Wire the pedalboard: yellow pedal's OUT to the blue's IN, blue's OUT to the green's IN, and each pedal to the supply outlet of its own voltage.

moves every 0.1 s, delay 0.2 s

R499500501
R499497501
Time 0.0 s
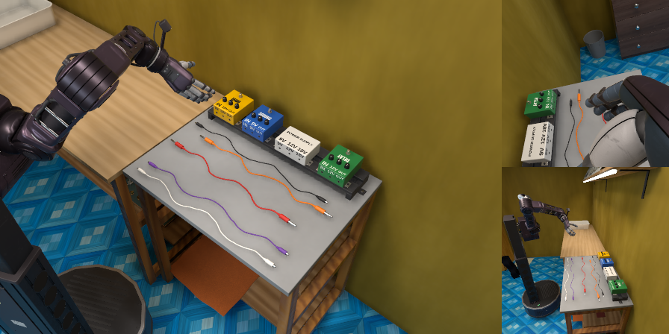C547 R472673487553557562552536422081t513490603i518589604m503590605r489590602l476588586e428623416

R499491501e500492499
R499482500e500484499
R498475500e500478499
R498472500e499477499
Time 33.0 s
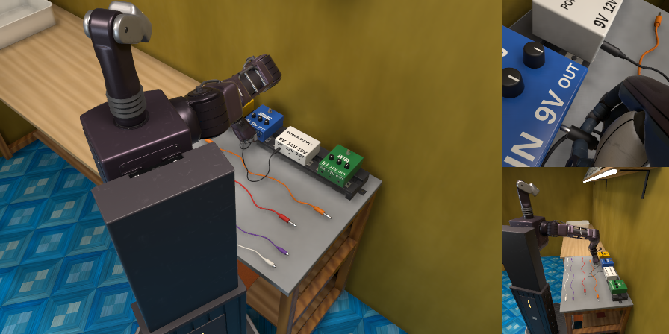C547 R503771535504593537571523434003t515527590i515547592m506538554r492536548l482535544e512678499

Rt501506497i501494496r500500499
Rt501512494i502489493
R500499501t502518490i504483488r500499500
R500499502t502516492i503485490
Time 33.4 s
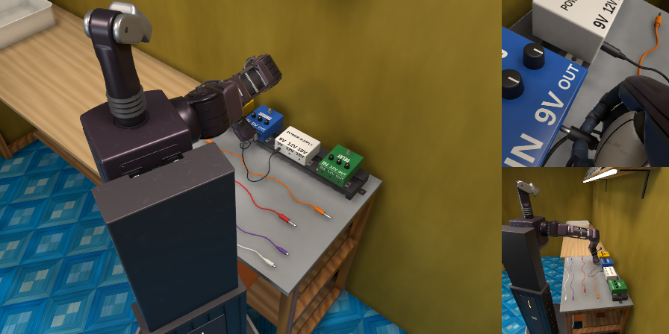C547 R503771535504593537571524434003t515527590i515547592m506538554r492536548l482535544e512678499

R501498503t503517491i503484489m500500499r500500499l500500499
R502499504t503519489i504482487
R503499505t503521487i504481485
R503499505t503523485i505479483
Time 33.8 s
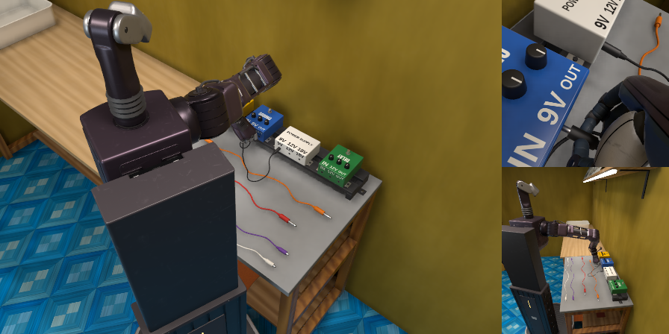C547 R503771535504593537571523434001t515528590i516546591m506538553r492536548l482535543e512678499

R503499506t504522485
R504500507
R504500507i506478482
R503500506
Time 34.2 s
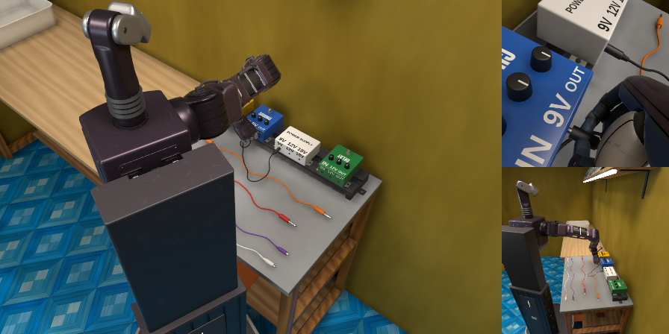C547 R504771536504593537571523434000t514529590i515547592m506538553r492536547l482535543e511678499

R502499505
hold
hold
R500499501
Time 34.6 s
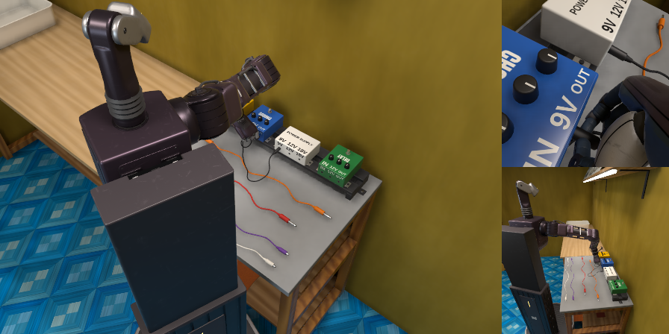C547 R504771537504593537571523434000t514529590i515547592m506538553r492536547l482535543e511678499

R498499497
R498499497
hold
R499499498
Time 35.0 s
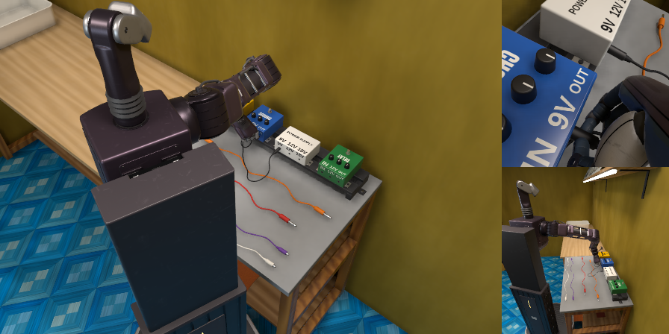C547 R504771537504593538571524434000t515529590i515546592m506537553r492536547l482535543e512678499

Rt503520486i505480483
Rt502516490i504483488m500501499r500501499l500501499
Rt502514491i504485489l500501500
Rt501510495i502488493
R498499498i502489493
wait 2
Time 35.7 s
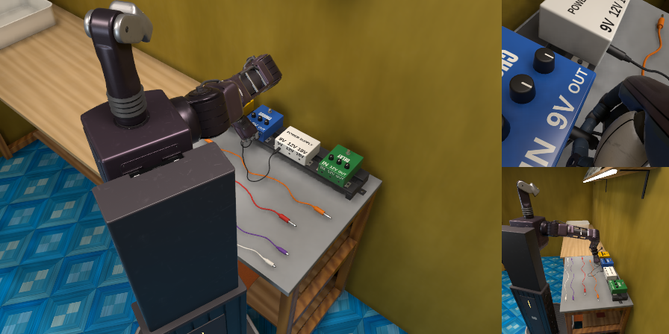C547 R504771537504593537571523434002t515528590i516546592m506538552r492537546l482536542e512678499

Rt501509495i501490493
Rt500503499i500496498
Rt500499500i500501500
Rt500497500i501503500
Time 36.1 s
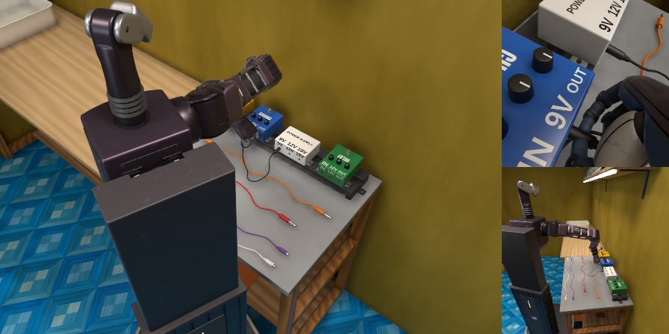C547 R504771536504593537571523434002t516528590i516546592m506538552r492537546l482536542e512678499

R499499498t500495500i501505500
Rt498494500i499509499m500499504r500498503l500499503
R500499499t499497500m500498506r500497504l501498504
Rt499501500i498504500m499500506r500499504l501497504
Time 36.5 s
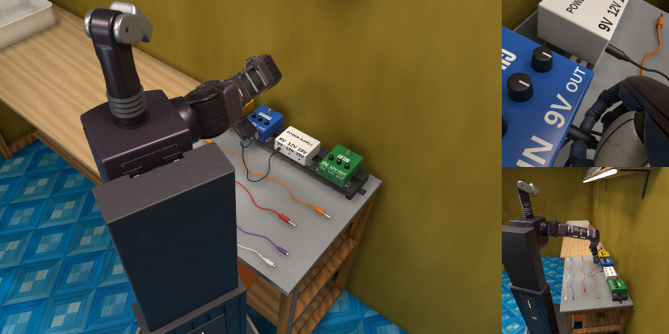C547 R503771536504593537571524434008t516524590i517550592m506538552r492537546l482536542e512678499

Ri499500500m499500505r500499503l500499503
Rm500500505r500500505l500500503
R499497498501499499500m500499504
R495490495503498499500
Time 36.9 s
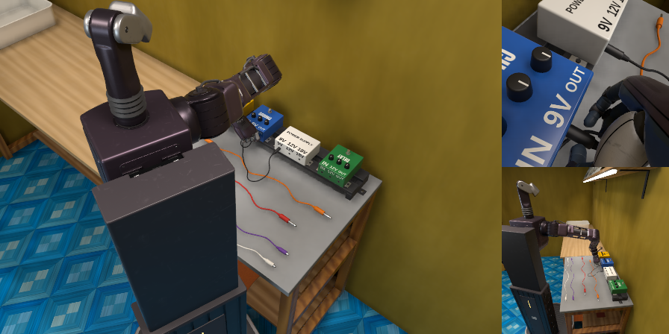C547 R504771536504593537571523434011t515523590i515556592m505537559r492534551l482533547e512678499

R490482492506496498500l500500501
R481479492510487496500r500500501
R474480493513476495500
R471484497512468496500
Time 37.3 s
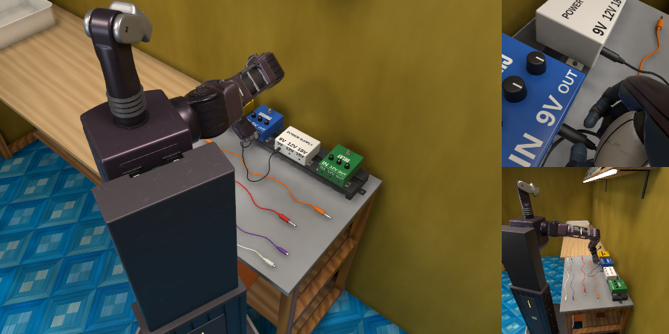C547 R501766535504590543575526439010t515524590i515555592m505536562r492534555l482534549e515674499

R473489500508467497500l500499501
R483495500504478498500
R493498500501491499500
hold
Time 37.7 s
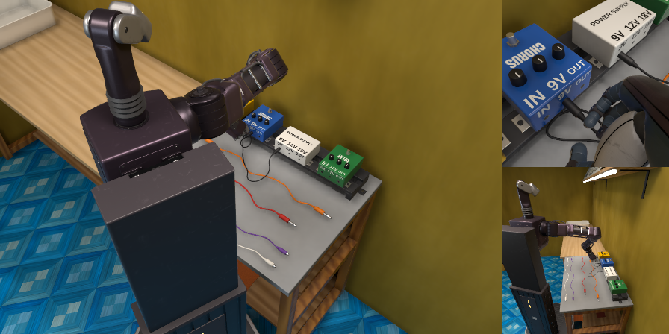C547 R491760534490584554593527474010t515524590i515555592m505536562r492534555l482533550e516673499

hold
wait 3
R500500500
hold
hold
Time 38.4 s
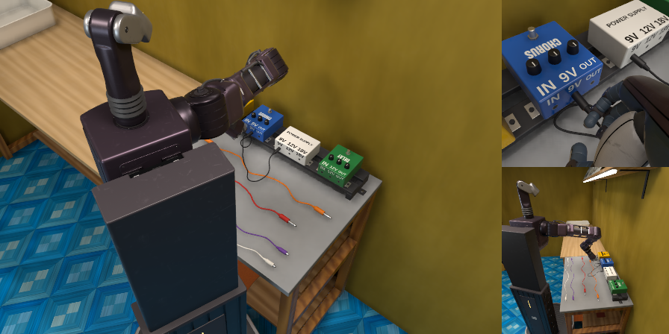C547 R489760534487583554595527482010t515524590i515555592m505536562r492534555l482533550e516672499

hold
Rt500499501i499501502m500500501
Rt500494507i499508509m500501510
Rt500482514i501520514m499512529
Rt501473512i503528510m499537540
Rt498472505i505524503m500549532
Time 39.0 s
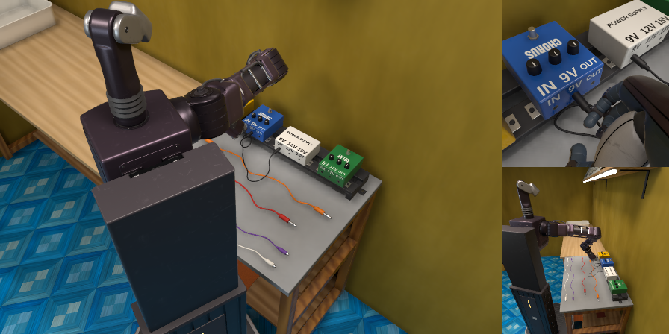C547 R489760534487583554595527482015t515521594i514560598m505536568r492534555l482533550e516672499

Rt498481500i505513499m501541515
Ri503506499m501524502
hold
hold
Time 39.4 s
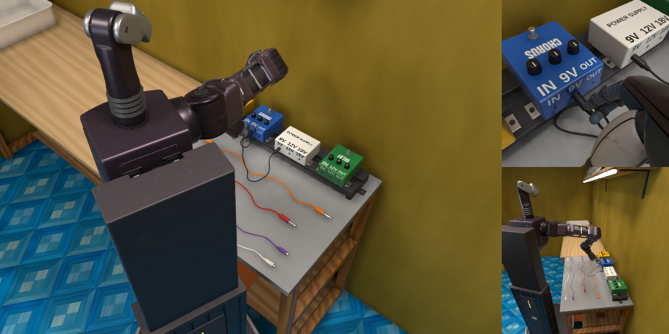C547 R489760534487583554595527482081t513491603i519588604m505584606r492534555l482533550e516672499

hold
hold
R489498502500484498500t500512501i500488501m500488500
R479498504499469496500e499495502
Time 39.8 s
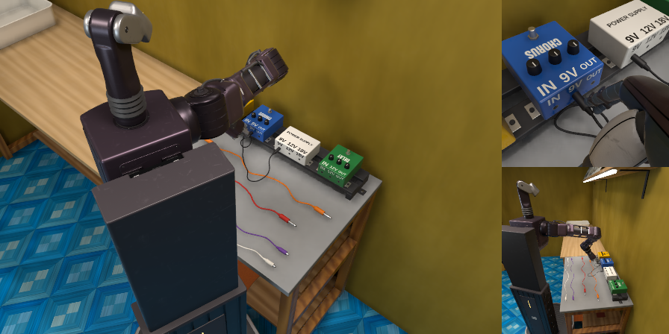C547 R489760534487583554595527482081t513489603i520589604m505590605r492534555l482533550e516672499

R473499506498460494500t500514501i500487500m500488500e496493504
R473501506496460493500t500512500i500489500m500488500
R474503507494461490500t500513500i500488500m500488500e494499503
R474507508493461486500t500512500i500488500m500488500e490504504
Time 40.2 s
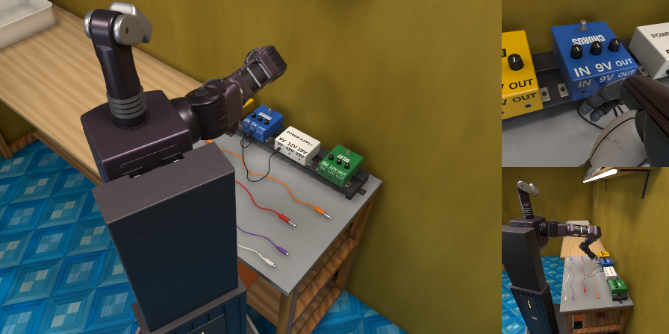C547 R480760536470587540594520527058t513504605i520574605m505576605r492534555l482533550e514671500

R474513508492463482500t500512500i500488500m500488500e482510506
R475519507492467480500t500504500i500498500m500498500e472513509
R482525504494477482500t501518496i499492498m500491497r500500498l501501498
R490528502497487487500t500501499i500498499m500498499r500499500l501500500
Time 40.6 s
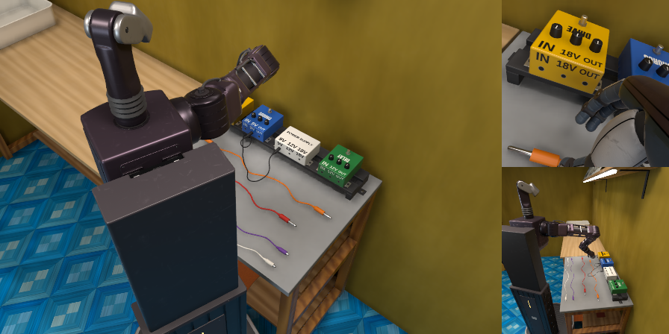C547 R471764539475595518575508566032t513517605i520561605m505562605r492534555l482533550e510672502

R495520500499495493500t501516496i499489498m500490498r500500499l501500499
Rt499495502i501501501m500500502r500500501l500500501
Rt501511497i500496499m500496499r500500499l500500499
R500499498500500500500t499492502i501504501m500503501r500500501l500500501
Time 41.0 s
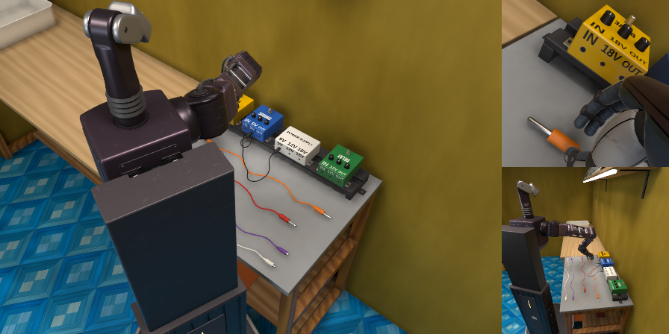C547 R467774540488599510563500577014t513528602i519554604m505555604r492534555l483533550e498679504

R500499499
hold
hold
R499501501500501500500
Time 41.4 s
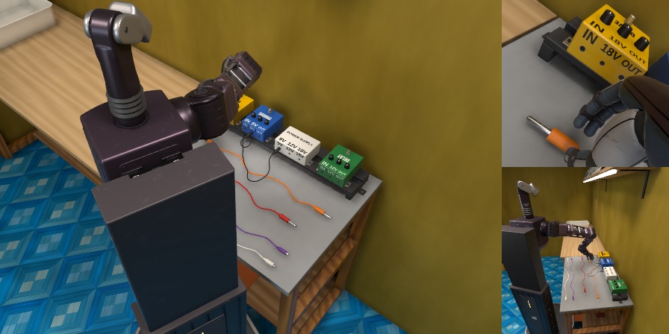C547 R467774540488599510563500577023t513522604i520557605m505558605r492534556l482533550e498679504

R499503502
R499507502500501500500
R499509502
R499512501500501500500
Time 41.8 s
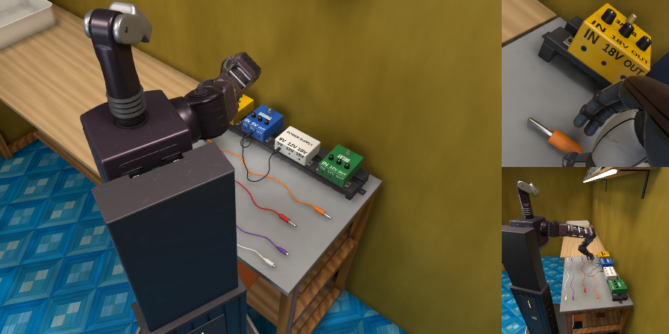C547 R467775541488599510564500577025t512521604i520558605m505558605r492534556l482533550e497680504

R500511500
R500511499
R500508499
hold
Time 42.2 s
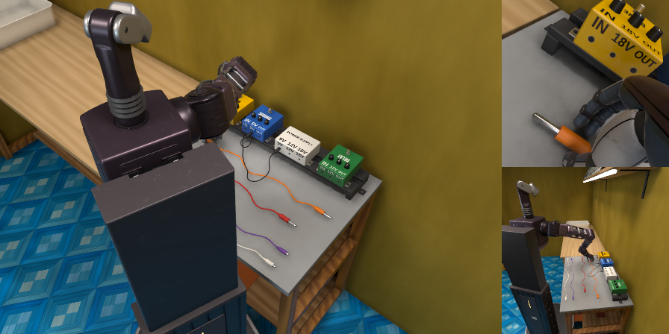C547 R467779541488599510565500576025t512521604i520558605m505558605r492534556l482533550e495683503

hold
Rt500506500i500496500m500497501
hold
Ri500496500
Rt500504500i500496500m500496500
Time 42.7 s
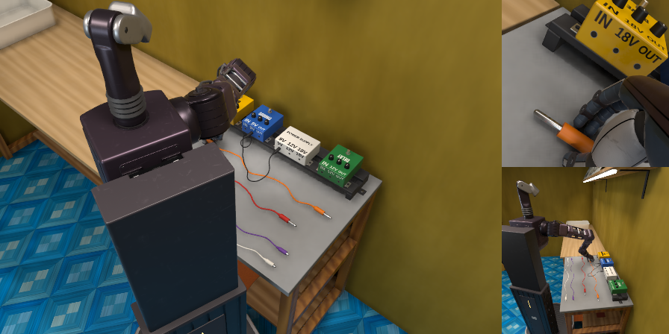C547 R467781541488599510565500576024t512521604i520557605m505558604r492534556l482533550e494684503

Rt500504500i500496500m500495500
Rt500504500i500496500
Rt500499500i500501500m500496500
Rt500502499i500499500m501500500
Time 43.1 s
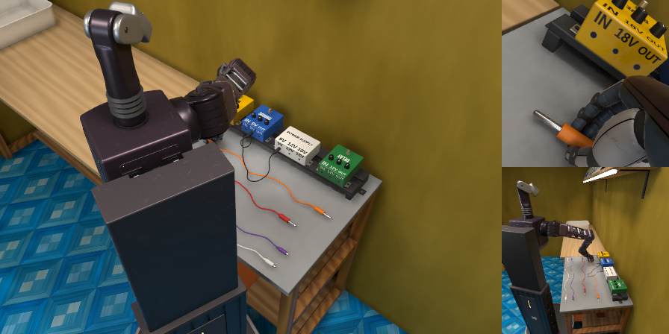C547 R467781541488599510565500576014t512527605i520552605m505554605r492534556l482533550e494684503

Rt501510497i499495499m500497499r500500499l500500499
Rt502519493i499491497m500494497r500500497l500500498
Rt502522491i498489496m499492496
Rt502520492m499491496l501500498
